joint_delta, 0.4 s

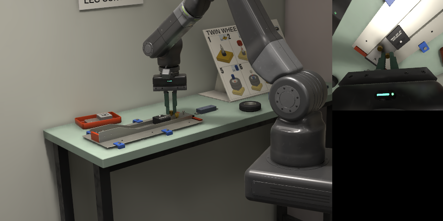R joints 13 42 87 0 52 51, 534 -179 40, 0 0 -100, 90 43 0, 11. Torso joints 441. Camera -296 1410 535, 45 -85 -27, -89 -46 -5

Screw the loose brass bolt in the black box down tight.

R500501498501504990489
